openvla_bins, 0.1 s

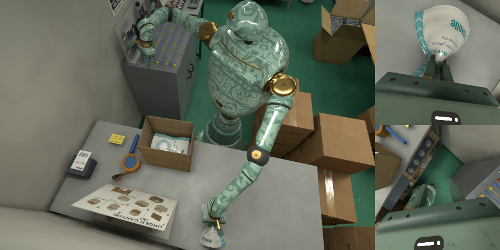R -243 -352 1108, -19 61 77, -62 -68 39, 50. L 128 518 999, -2 74 68, -100 -6 3, 13. Base. Camera 1148, -2 -49 -87

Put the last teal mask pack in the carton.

128 128 128 128 128 128 116 128 125 122 130 128 128 15 128 128 128
